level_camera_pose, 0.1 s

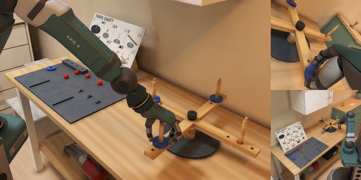R 88 550 666, 1 100 0, 100 -1 -3, 42, tips 15 17 125, 23 72 125, 6 75 126. Base. Camera 655, 1 49 87, 100 -1 0
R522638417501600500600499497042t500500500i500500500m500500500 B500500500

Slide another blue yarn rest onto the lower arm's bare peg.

R519638419501600500600499498027t500506499m500495498
